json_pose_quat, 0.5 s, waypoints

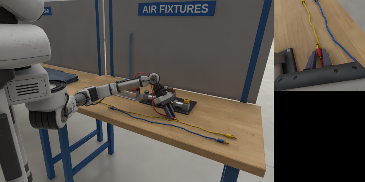R 824 -32 18, 14 -59 -80, -97 -23 0, 21. Camera 156 -655 490, 54 77 -35, 83 -56 2
{"arm": {"position": [0.824, -0.032, 0.018], "rotation": [0.199, 0.744, -0.587, 0.249], "gripper": 0.021}}

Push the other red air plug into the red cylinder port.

{"arm": {"rotation": [0.198, 0.744, -0.588, 0.248], "gripper": 0.000}}
